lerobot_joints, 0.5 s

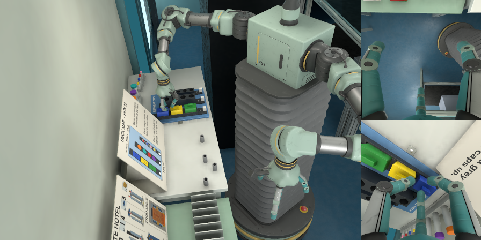R joints 91 69 -118 113 100 -78 96, 393 -392 103, 0 -2 -100, 90 -44 1, 28, tips 0 -22 147, 19 11 146, -19 11 147. L joints 83 65 -75 105 -133 124 -93, 455 381 270, 0 0 -100, 0 -100 0, 142, tips 0 82 147, 71 -41 147, -71 -41 147. Torso joints 511. Base. Camera 962 723 1136, -36 -64 -67, -81 57 -11
{"right_j1.pos": 90.9, "right_j2.pos": 68.8, "right_j3.pos": -118.0, "right_j4.pos": 113.3, "right_j5.pos": 99.7, "right_j6.pos": -77.9, "right_j7.pos": 95.5, "right_grip.pos": 20, "right_thumb_x.pos": 0.0, "right_thumb_y.pos": -22.1, "right_thumb_z.pos": 146.6, "right_index_x.pos": 19.2, "right_index_y.pos": 11.4, "right_index_z.pos": 146.4, "right_middle_x.pos": -19.1, "right_middle_y.pos": 11.3, "right_middle_z.pos": 146.9, "left_j1.pos": 83.4, "left_j2.pos": 64.8, "left_j3.pos": -74.9, "left_j4.pos": 105.1, "left_j5.pos": -133.4, "left_j6.pos": 123.6, "left_j7.pos": -93.1, "left_grip.pos": 100, "left_thumb_x.pos": 0.0, "left_thumb_y.pos": 82.0, "left_thumb_z.pos": 146.6, "left_index_x.pos": 71.1, "left_index_y.pos": -41.0, "left_index_z.pos": 146.5, "left_middle_x.pos": -71.1, "left_middle_y.pos": -41.1, "left_middle_z.pos": 146.5, "t1.pos": 511.3, "forward.pos": 0.0, "left.pos": 0.0, "turn_left.pos": 0.0}

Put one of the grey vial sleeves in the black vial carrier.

{"right_j1.pos": 88.5, "right_j2.pos": 52.9, "right_j3.pos": -117.8, "right_j4.pos": 125.5, "right_j5.pos": 93.8, "right_j6.pos": -80.1, "right_j7.pos": 110.3, "right_grip.pos": 20, "right_thumb_x.pos": 0.0, "right_thumb_y.pos": -21.8, "right_thumb_z.pos": 146.7, "right_index_x.pos": 19.5, "right_index_y.pos": 11.7, "right_index_z.pos": 146.4, "right_middle_x.pos": -19.2, "right_middle_y.pos": 11.4, "right_middle_z.pos": 146.8, "left_j1.pos": 83.1, "left_j2.pos": 64.8, "left_j3.pos": -74.8, "left_j4.pos": 105.2, "left_j5.pos": -133.4, "left_j6.pos": 123.3, "left_j7.pos": -92.9, "left_grip.pos": 100, "left_thumb_x.pos": 0.0, "left_thumb_y.pos": 82.0, "left_thumb_z.pos": 146.6, "left_index_x.pos": 71.1, "left_index_y.pos": -41.0, "left_index_z.pos": 146.5, "left_middle_x.pos": -71.1, "left_middle_y.pos": -41.1, "left_middle_z.pos": 146.5, "t1.pos": 513.2, "forward.pos": 0.0, "left.pos": 0.0, "turn_left.pos": 0.0}
